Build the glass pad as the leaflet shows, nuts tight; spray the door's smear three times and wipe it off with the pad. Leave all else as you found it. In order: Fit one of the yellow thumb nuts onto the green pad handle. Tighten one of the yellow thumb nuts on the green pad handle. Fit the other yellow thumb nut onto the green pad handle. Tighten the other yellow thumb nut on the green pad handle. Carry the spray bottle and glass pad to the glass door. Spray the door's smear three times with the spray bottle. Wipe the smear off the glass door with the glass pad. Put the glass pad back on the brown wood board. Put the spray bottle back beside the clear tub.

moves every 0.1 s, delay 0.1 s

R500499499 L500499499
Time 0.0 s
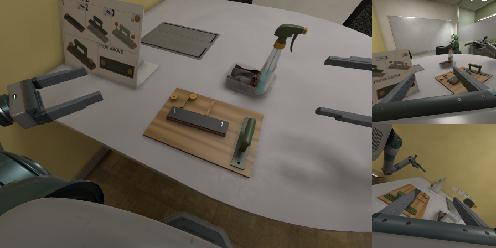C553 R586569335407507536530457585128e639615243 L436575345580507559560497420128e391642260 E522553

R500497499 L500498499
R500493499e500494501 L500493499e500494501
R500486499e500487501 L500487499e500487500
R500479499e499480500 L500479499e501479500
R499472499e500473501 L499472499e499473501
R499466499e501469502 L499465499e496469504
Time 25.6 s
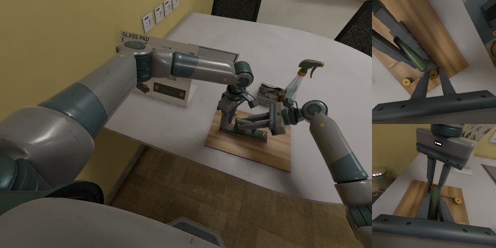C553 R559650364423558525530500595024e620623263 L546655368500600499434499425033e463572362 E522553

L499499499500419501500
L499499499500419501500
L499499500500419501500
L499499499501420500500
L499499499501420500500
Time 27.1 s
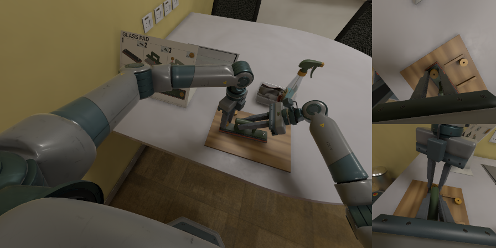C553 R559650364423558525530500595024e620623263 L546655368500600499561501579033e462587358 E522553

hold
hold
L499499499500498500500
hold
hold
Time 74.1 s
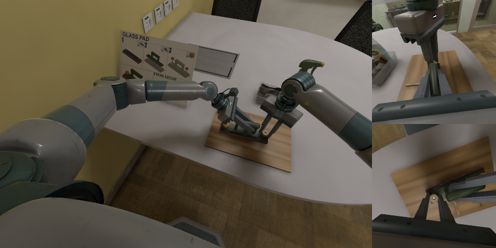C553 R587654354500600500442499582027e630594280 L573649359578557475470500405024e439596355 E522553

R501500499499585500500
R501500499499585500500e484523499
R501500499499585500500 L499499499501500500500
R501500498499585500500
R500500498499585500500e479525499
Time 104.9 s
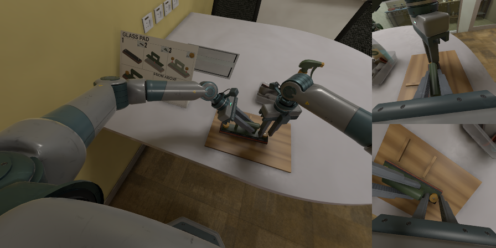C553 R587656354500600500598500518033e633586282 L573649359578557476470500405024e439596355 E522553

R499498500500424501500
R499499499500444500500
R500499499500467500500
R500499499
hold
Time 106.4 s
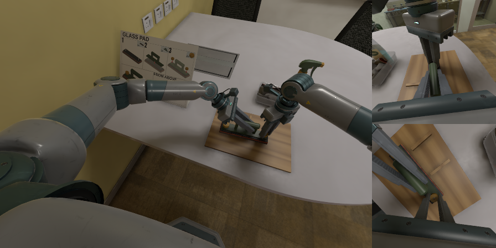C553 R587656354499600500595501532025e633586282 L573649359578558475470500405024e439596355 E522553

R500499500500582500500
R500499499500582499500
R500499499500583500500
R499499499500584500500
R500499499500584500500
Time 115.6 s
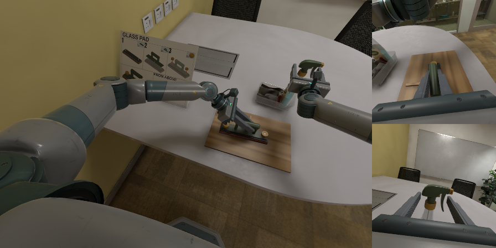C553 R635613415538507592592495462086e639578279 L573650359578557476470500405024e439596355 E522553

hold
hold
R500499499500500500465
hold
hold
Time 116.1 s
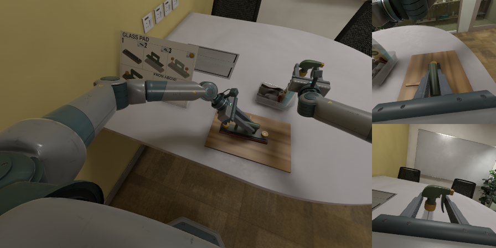C553 R635613416538507592592495462055e638578279 L573650359578557476470500405024e439596355 E522553

R499498499
hold
R499498499500500500496
L499497499
R499497499 L499494499
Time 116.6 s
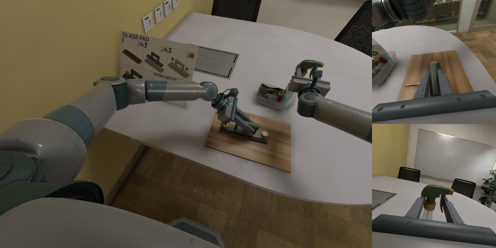C553 R635613416538507592592495462053e638578279 L573650359578557476470500405024e439596355 E522553

R499495499 L499488499
R499492499 L500480499
R499487499e500492504 L500470499
R499481499 L499460499
R499474499 L499453499
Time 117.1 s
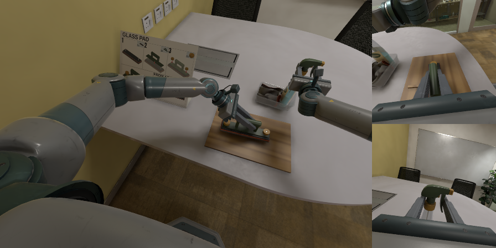C553 R635611416538508592592495462053e639577279 L573644359578557476470500404024e438593356 E522553

R500467499 L499448498
R500462498 L499449498
R500458498 L499454498
R499458499 L499461499
R498461499 L499471499
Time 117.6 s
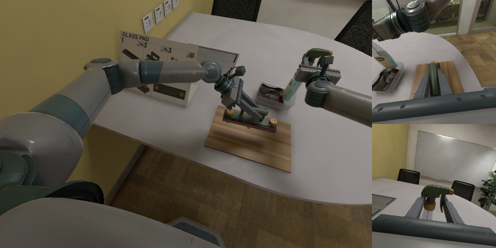C553 R635599416538508592592495462053e641569278 L573626358578558476470500404024e437583360 E522553

R499467499501500500500 L499479499
R499474499
R500481499 L500493499
hold
hold
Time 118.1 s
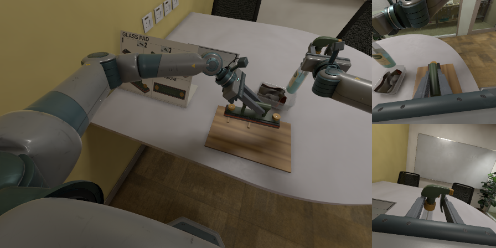C553 R635588416538507592592495462053e643563278 L573619359578557476470500405024e436579361 E522553

L499498499
hold
hold
hold
hold
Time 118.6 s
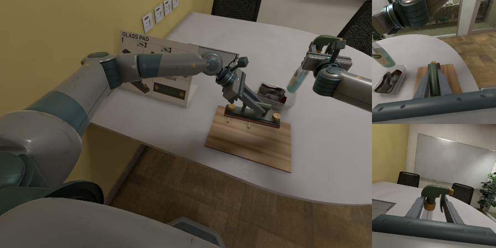C553 R635588416538507592592495462053e643563278 L573619359578557476470500405024e436579361 E522553

R498498498
hold
hold
hold
R499497499
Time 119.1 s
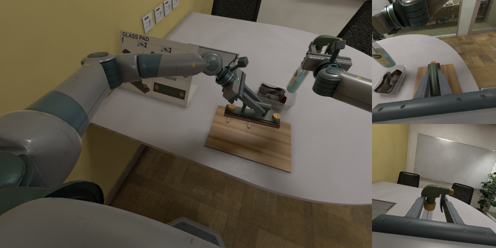C553 R635588416538507592592495462053e643563278 L573619359578557476470500405024e436579361 E522553

E491497
E471492
E444484
E414476
E386467
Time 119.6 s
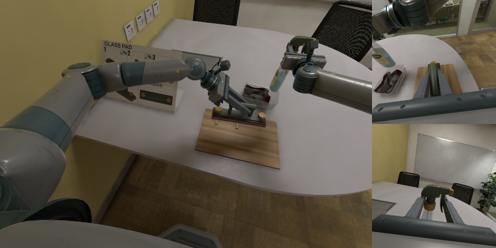C551 R609588432526507596597495475053e636563296 L556620367581557486483500401024e420580350 E514551

E361460
E343455
E331452
E326451
E328451
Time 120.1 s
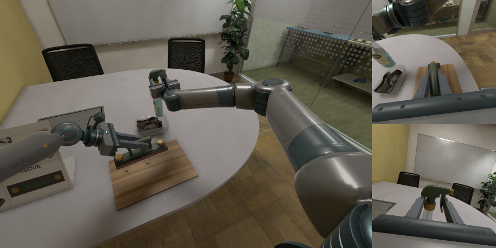C538 R442592449452507587587495548053e555567369 L448624365568557546556500417024e361584259 E470538

E337453
E352458
E374464
E401472
E432480
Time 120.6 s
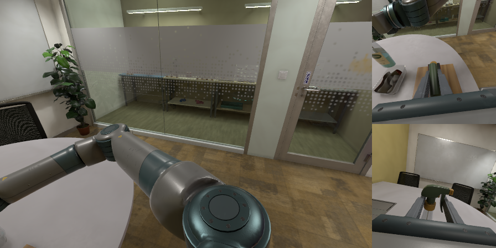C525 R302597338404507526526495596053e439572363 L367629284514557581598500483024e382589148 E424525

hold
hold
hold
hold
hold
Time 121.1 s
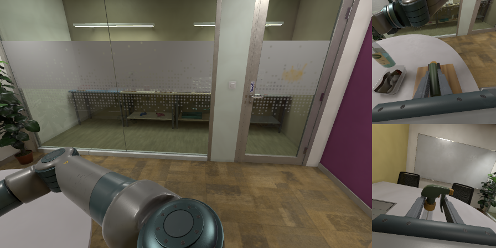C522 R286598300401507509508495600053e415573350 L359630259500557582600500501024e399590127 E414522

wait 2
R506497496501498500500 L505499495500499500500
R510496491501495500500e503494505 L509501490500498500500
R519493484501489500500 L515503480500497500500
R527491477501484500500 L522505470500495500500e515497468
R537488469502478500500 L529508458500494500500e523496455
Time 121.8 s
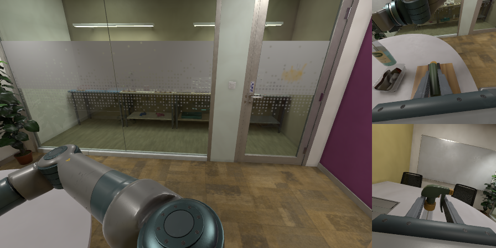C522 R289598297400507502502494600053e417572351 L362631255498557582600500503024e400590124 E414522

R545486461503473500500 L536510449500492500500
R552485456503469500500 L541512443500491500500
R557484453503467500500 L544514439500491500500
R560484451503465501500 L546514437500491499500
R562483451503465502500 L546515436500491499500
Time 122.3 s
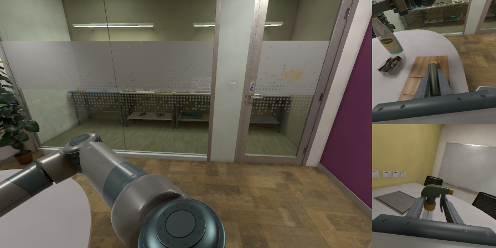C522 R306593282406508467467492594052e426568363 L375636235488557581599501514024e412588104 E414522

R563484451503464502500 L545514437500490499500
R564483452502464502500 L544513440500491500500
R564483453502464503500 L539512447500492500500
R565484454502464503500 L534509455500493500500e549491465
R565484455501465504500 L526507466500495500500
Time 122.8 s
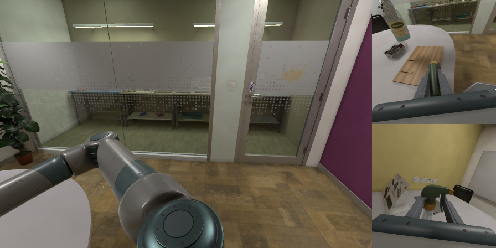C522 R329587264430508429428488569052e435570372 L391641212478557579596500527024e435589083 E414522

R565484456501465504500 L519505476500496500500
R566483457500465505500 L511503486
R567483458499464505500 L506501493
R567482458498464505500e484521482
R567483459498464505500
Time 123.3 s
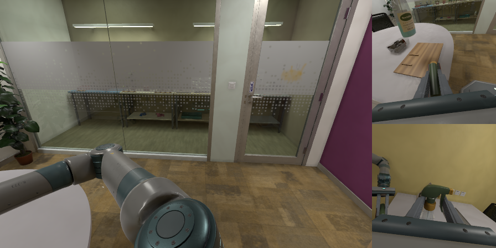C522 R354582247469506405406483530052e436581371 L396644204475557578595500531024e446587075 E414522

R566482460498465505500
R564483463497467505500
R557484467497470504500
R549486473497475503500
R538490480498481503500
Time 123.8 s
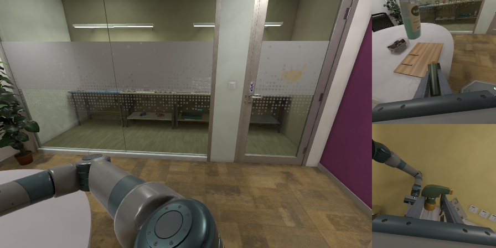C522 R378576233512503401403478488052e428586363 L396644204475557578595500531024e446587075 E414522

R527492486498486502500e485500484
R517495493e490500489
hold
R504497499500498501500
hold
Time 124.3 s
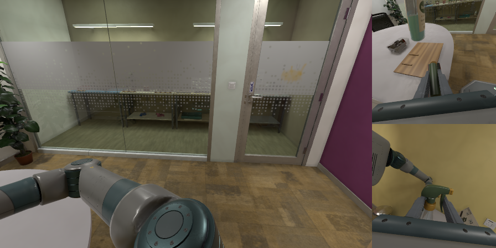C522 R386574228527501404407476474052e423586357 L396644204475557578595500531024e446587075 E414522

R502498500
hold
hold
hold
R502499501
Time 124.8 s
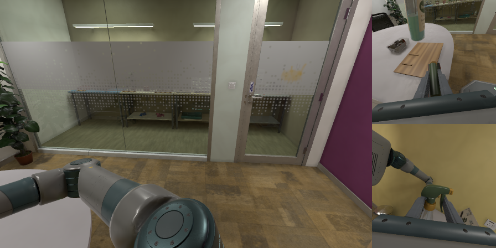C522 R386574228527502404407476473052e423586357 L396644204475557578595500531024e446587075 E414522

R502499502 L502499501
hold
hold
L501499501
hold
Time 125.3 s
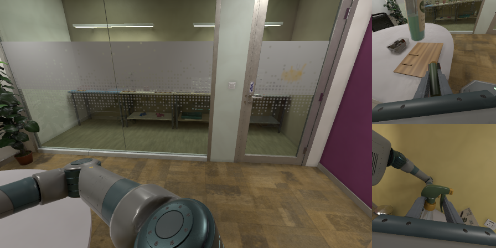C522 R386574228527502404407476473052e423586357 L397644204475557578595500531024e446587075 E414522

hold
E506501
E524503
E553505
E585508
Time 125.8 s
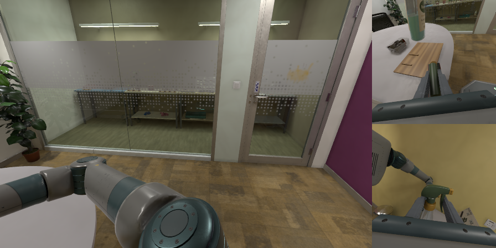C522 R386574234523502403406476477052e429586360 L395644209478557579596500526024e439587078 E417522

E616511
E640513
E656514
E663515
E661515
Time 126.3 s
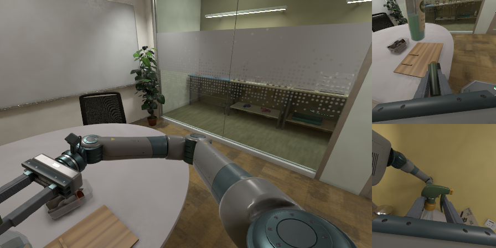C526 R413573302459502409411476539052e524584377 L406642278531557576593500462024e361585147 E454526

E650514
E630512
E602510
E568506
hold
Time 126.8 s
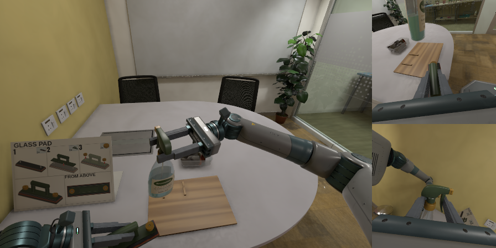C530 R483571342409502458459476588052e616583326 L461641328573557537546500411024e342584259 E495530

hold
hold
hold
hold
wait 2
B500499500
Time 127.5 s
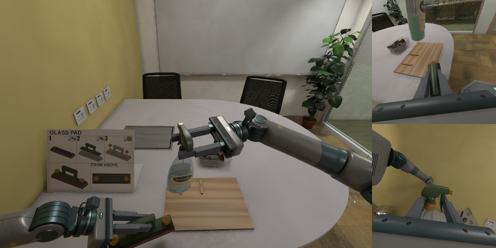C530 R493571343406502466466476591052e624583316 L470641331576557531538500407024e345584272 E500530

B499497499
B498493498
B497489498
B496485497
B495482496
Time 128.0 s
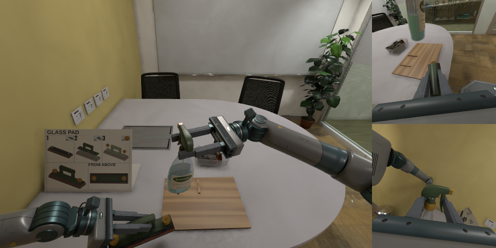C530 R493571343406502466466476591052e624583316 L470641331576557531538500407024e345584272 E500530

B495478494
B494475494
B493471493
B491468493
B490464491
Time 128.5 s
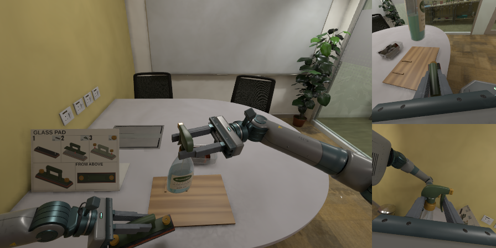C530 R493571343406502466466476591052e623583316 L470641331576557531538500407024e344584272 E500530

B490461491
B489457490
B488454489
B487452488
B487449488
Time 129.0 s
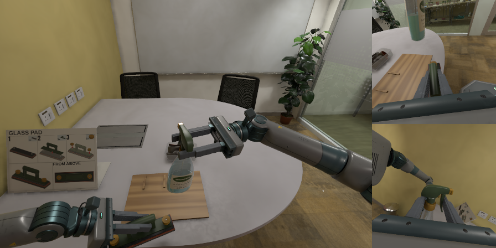C530 R493571343406502466466476591052e621583317 L470641331576557531538500407024e343584272 E500530

B486446487
B485443486
B484441486
B483438486
B482436485
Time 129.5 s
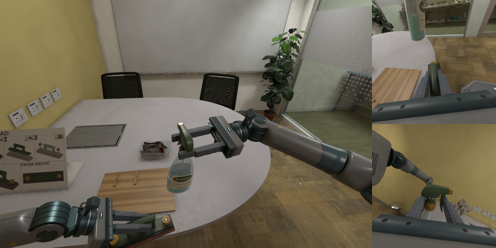C530 R493571343406502466466476591052e621583317 L470641331576557531538500407024e342584272 E500530

B482434484
B482433484
R501499499 B482431483
B481429483
B480428483
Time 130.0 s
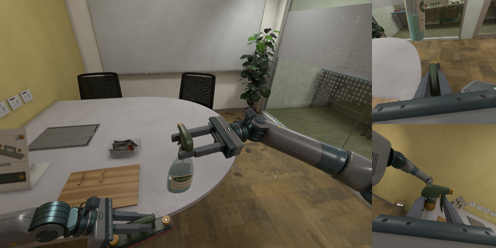C530 R493571343406502466466476591052e620583317 L470641331576557531538500407024e341584272 E500530

B480427483
B480425482
B480424482
B479424482
B479424481
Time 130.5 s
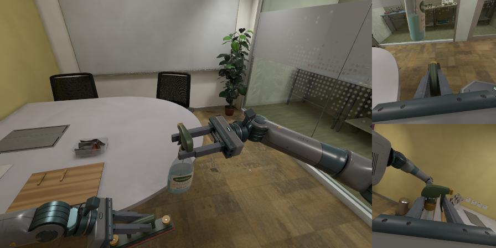C530 R493571343406502466466476591052e619583317 L470641331576557531538500407024e341584272 E500530

B479423481
B479423482
B479423482
B479423482
B479424482
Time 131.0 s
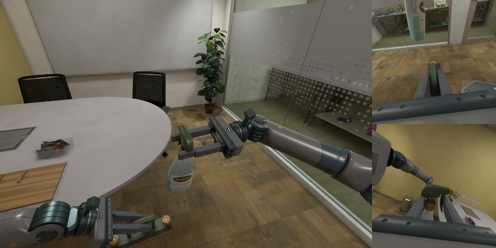C530 R493571343406502466466476591052e619583318 L470641331576557531538500407024e341584272 E500530

B480424482
B480425482
B480426482
B480428482
B481429483
